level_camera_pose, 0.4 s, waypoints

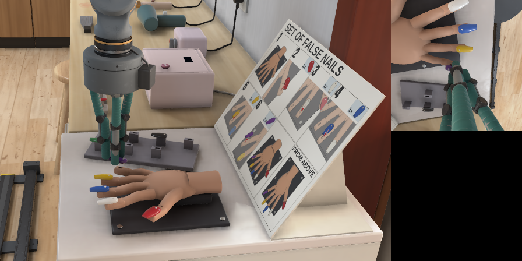R -122 500 858, -1 100 -1, -69 -1 -72, 15. Camera 574, 3 46 89, 100 -6 0
R470625465499600499431499428015

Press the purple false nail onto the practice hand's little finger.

R469628465499600500431499428007
